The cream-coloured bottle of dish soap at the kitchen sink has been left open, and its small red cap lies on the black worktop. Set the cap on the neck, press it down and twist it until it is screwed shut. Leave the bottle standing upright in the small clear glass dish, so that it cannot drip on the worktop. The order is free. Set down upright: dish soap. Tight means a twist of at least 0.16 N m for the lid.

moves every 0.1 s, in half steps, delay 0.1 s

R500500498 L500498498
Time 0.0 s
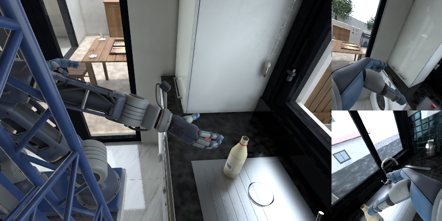C540 R531592343581534548548507413081t513490603i518589604m503590605r489590602e406547329 L393603449594532492490504401080t513510603i518411604m503411605r489410602e363545363

R502500498
R504504500500498502500
R510508501499496506500
R517516504495494511500
R523524508493492515500
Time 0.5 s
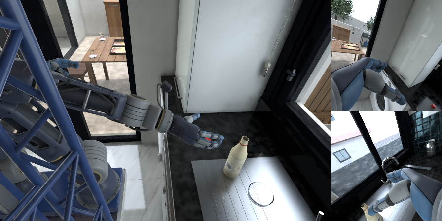C540 R532594344579537549550508414081t513490603i518589604m503590605r489590602e409546330 L393603449594532492490504401080t513510603i518411604m503411605r489410602e363545363

R528530513494488519500
R532536517494486521500
R536542518494482523500
R540548520494478523500
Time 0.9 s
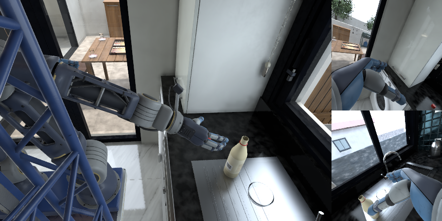C540 R538602348568550553556511418081t513490603i518589604m503590605r489590602e420543335 L393603449594532492490504401080t513510603i518411604m503411605r489410602e363545363

R544552522496476523500
R547556523496472523500
R547558523498470522500e596496514
R547558523502468520500
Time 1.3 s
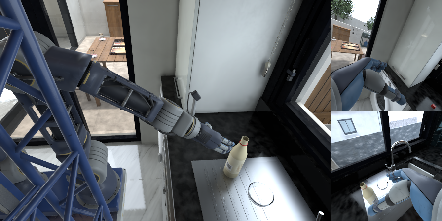C540 R547614353547562563568519430081t513490603i518589604m503590605r489590602e439541338 L393603449594532492490504401080t513510603i518411604m503411605r489410602e363545363

R550558519506466515500
R550560519507464511500 L500498496
R550558515509466507500e608522493
R549556511512466503500
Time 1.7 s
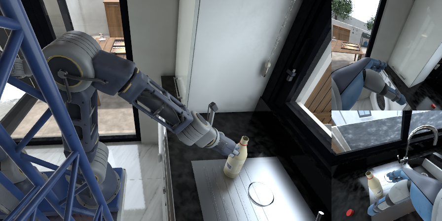C540 R557627359522564574581530450081t513490603i518589604m503590605r489590602e462544339 L393603449594532492490504401080t513510603i518411604m503411605r489410602e363545363

R549554505514468497500
R549552503515470492500
R546550497517474488500
R543548489516478484500
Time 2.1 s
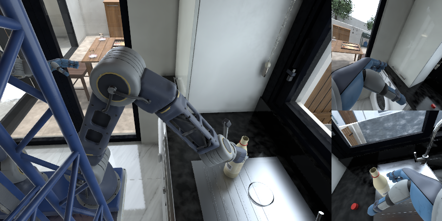C540 R567639361505555583591531474081t513490603i518589604m503590605r489590602e484553334 L393603449594532492490503401080t513510603i518411604m503411605r489410602e363545363

R539544486516480482500
R536540482516484480500
R532538479516488478500
R528534477514492478500
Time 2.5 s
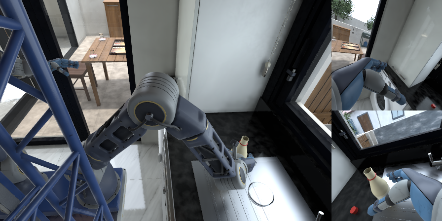C540 R576648359500545590597521490081t513490603i518589604m503590605r489590602e499565327 L393603449594532492490503401080t513510603i518411604m503411605r489410602e363545363

R522530478512494479500
R518526478510496481500
R516524478506498483500
R510518483505498487500e523530490
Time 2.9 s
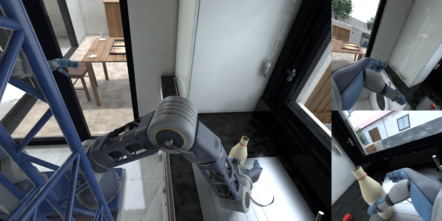C540 R581654354502537593600506496081t513490603i518589604m503590605r489590602e507574321 L393603449594532492490504401080t513510603i518411604m503411605r489410602e363545363

R507512487505500491500
R503506492503500494500
R501502494
hold
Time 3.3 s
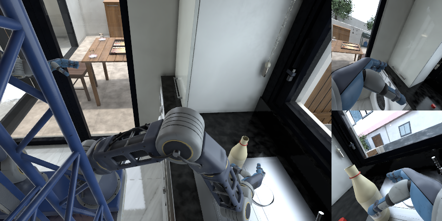C540 R582657352503534594600500496081t513490603i518589604m503590605r489590602e510578320 L393603449594532492490504401080t513510603i518411604m503411605r489410602e363545363

hold
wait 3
R498496496
hold
hold
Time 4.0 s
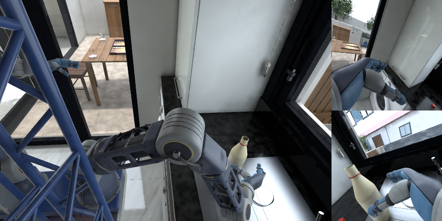C540 R582657352503534594600500496081t513490603i518589604m503590605r489590602e509577320 L393603449594532492490504401080t513510603i518411604m503411605r489410602e363545363

hold
R500506516
R502512536
R501518550
R500520556
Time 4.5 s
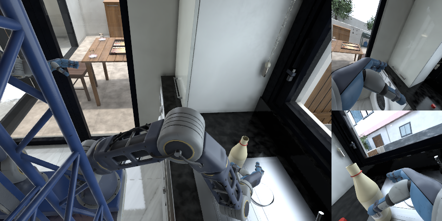C540 R582659357503534594600500496081t513490603i518589604m503590605r489590602e511578323 L393603449594532492490504401080t513510603i518411604m503411605r489410602e363545363

R500520560
R502520558t500505501i500495501m500495500r500495500
R500516542
R499510528t500505501i500494501m500495500r500495500
